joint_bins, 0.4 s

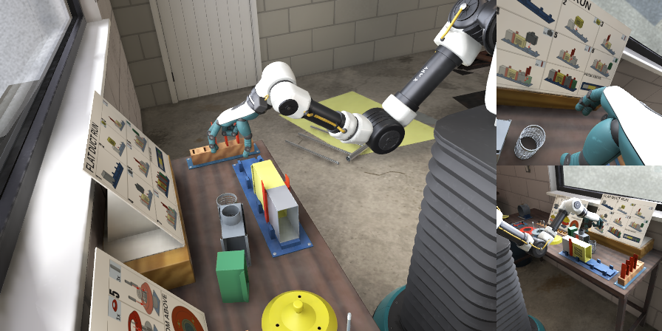R joints 36 7 92 -12 -84 31, 611 -325 988, 19 2 -98, 81 -56 15, 69, tips 15 5 124, 24 88 125, 6 89 125, -10 40 66, -21 39 59. Torso joints 353. Base. Camera 809 524 1521, -23 -80 -56, -94 34 -10

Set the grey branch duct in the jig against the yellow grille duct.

136 113 112 125 131 109 183 128 128 128 128 128 128 128 128 128 128 128 128 128 128 128 128 128 128 128
